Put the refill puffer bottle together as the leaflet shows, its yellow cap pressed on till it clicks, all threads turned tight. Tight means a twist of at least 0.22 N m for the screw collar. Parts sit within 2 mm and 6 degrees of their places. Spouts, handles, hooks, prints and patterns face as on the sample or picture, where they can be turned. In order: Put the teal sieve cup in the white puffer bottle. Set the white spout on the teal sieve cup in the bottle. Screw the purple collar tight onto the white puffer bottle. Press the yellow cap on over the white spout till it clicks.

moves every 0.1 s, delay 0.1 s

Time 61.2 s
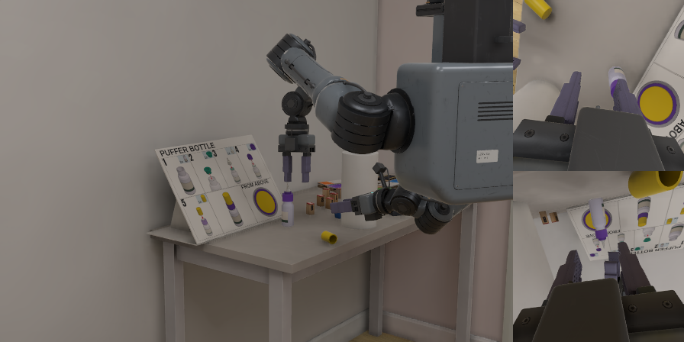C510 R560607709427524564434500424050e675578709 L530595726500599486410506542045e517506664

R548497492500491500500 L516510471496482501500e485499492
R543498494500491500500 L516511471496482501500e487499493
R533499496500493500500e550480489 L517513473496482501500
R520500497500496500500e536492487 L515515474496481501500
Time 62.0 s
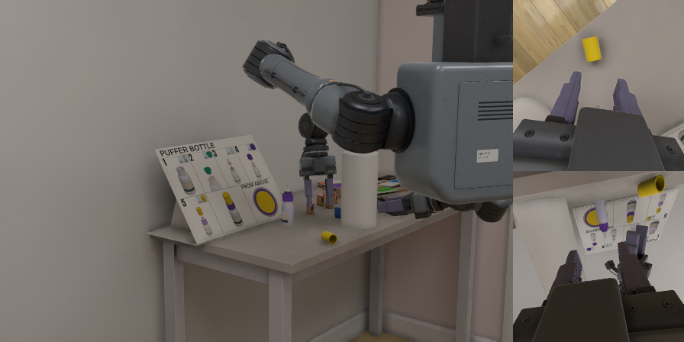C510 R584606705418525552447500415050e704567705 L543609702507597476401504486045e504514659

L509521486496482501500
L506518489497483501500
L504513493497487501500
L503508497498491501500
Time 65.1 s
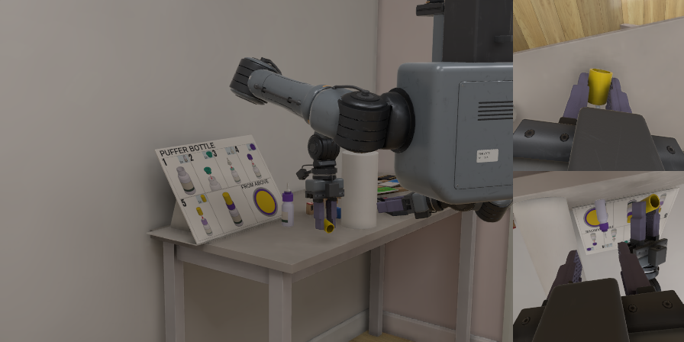C510 R584606705418525552447500415050e704567705 L544617701499600497412498452027e498517656

L489474520515498510500
L488474521516498510500
L488475522516498510500
L487476522515498509500
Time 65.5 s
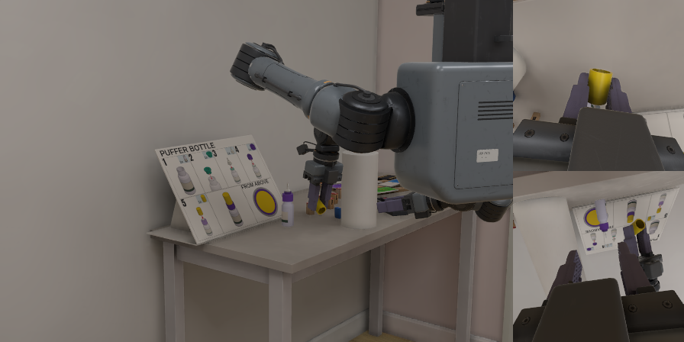C510 R584606705418525552447500415050e704567705 L539604711482596523415496448027e499509654

L487477524515498509500
L486479526515498510500
L485481526515498510500e510489502
L484483527516498510500e510491503
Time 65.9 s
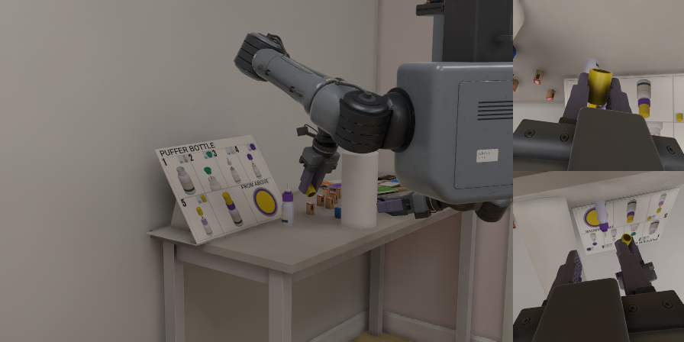C510 R584606705418525552447500415050e704567705 L533596721469586541417496445027e502504654

L484486528516498510500e510496505
L484488529515498509500e510500507
L484491529515498509500e511503509
L485494526515498510500
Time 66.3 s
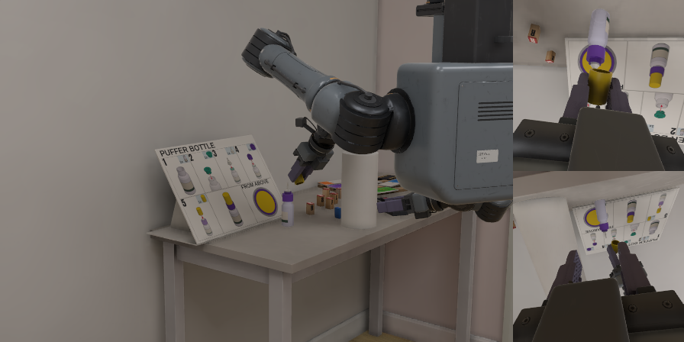C510 R584606705418525552447500415050e704567705 L525590734456569558419498441027e506504657

L487495522516498510500
L490497517514498509500
L493499512510499507500
L496499508507499504500
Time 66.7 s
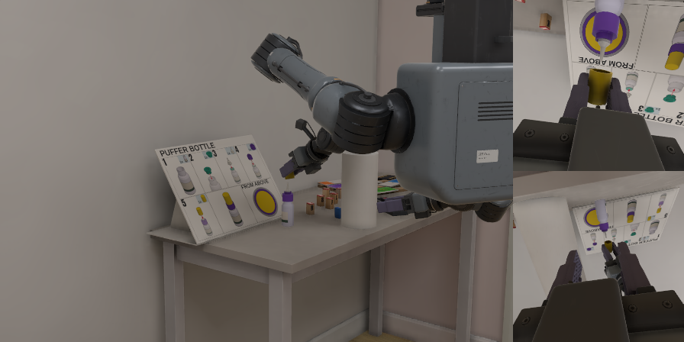C510 R584606705418525552447500415050e704567705 L521589742447550569421499439027e512507662

hold
hold
hold
hold
L499505500
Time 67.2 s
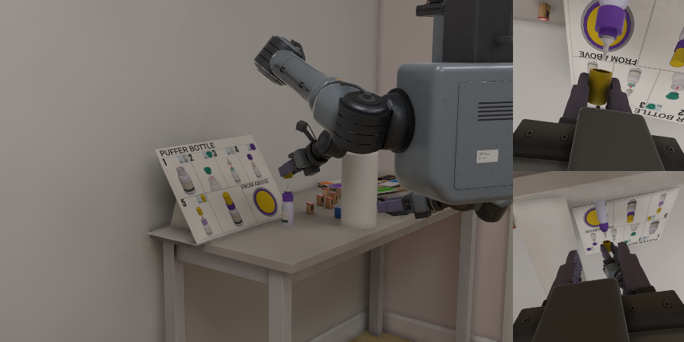C510 R584606705418525552447500415050e704567705 L520589743446547570421500439027e512508662

L499510501
L499514501
L500516501
L500515500
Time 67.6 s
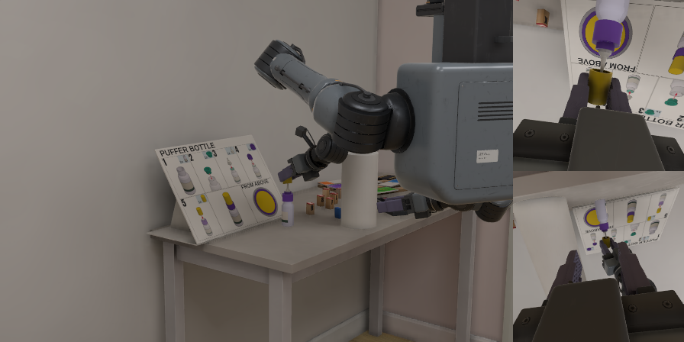C510 R584606705418525552447500415050e704567705 L520595744446547570421500439027e513512664

L500511500
L500508500
L500505500
hold
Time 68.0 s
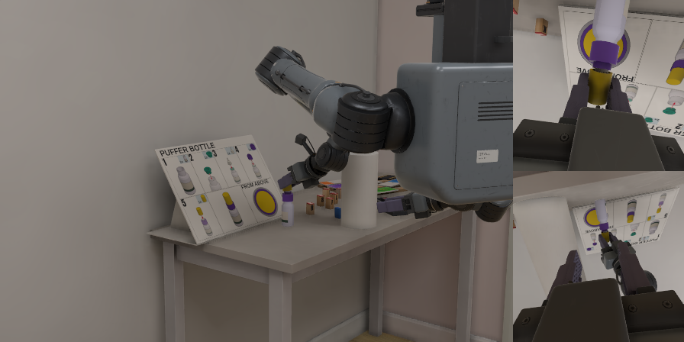C510 R584606705418525552447500415050e704567705 L520599743446547570421500439027e513514665

L501501499
hold
L501500498500500501500
L501501498502500502500
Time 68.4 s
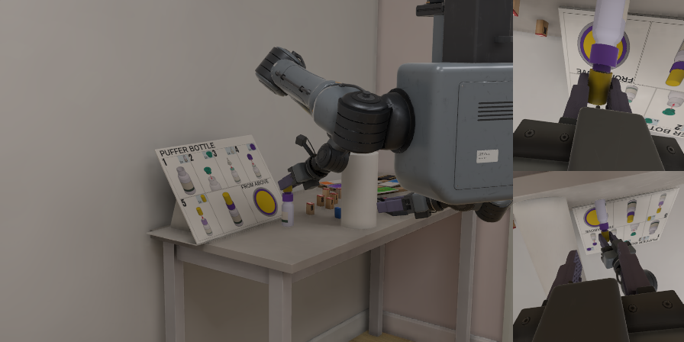C510 R584606705418525552447500415050e704567705 L520599743446547570421500439027e513515665

L501502499504500504500e510504506
L500502499506500505500
L501501499507500505500
L500501499506500505500
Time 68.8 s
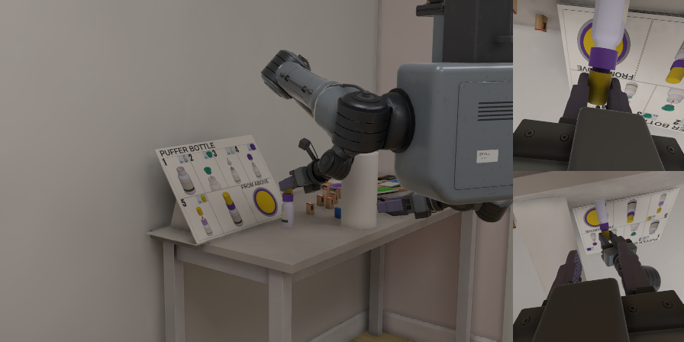C510 R584606705418525552447500415050e704567705 L521599742443537573421500439027e518518668

L500501500505500504500
L500500500503500502500
L501500500501500501500
hold
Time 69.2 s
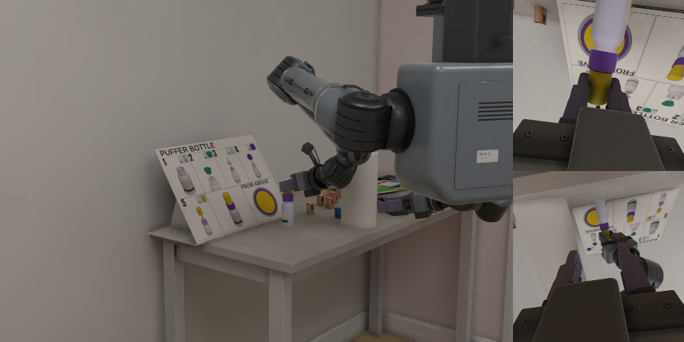C510 R584606705418525552447500415050e704567705 L521600742442531575421499439027e520520670

hold
L500501500
L499502500
L500504500
L500505499
